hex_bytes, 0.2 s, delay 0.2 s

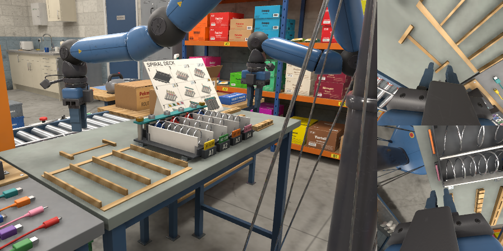R 247 237 1161, 0 100 1, -78 -1 63, 20. L -337 269 946, 0 100 -1, -7 -1 -100, 33. Base. Camera 1219, 0 27 96, 100 -1 0

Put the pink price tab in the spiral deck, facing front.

done
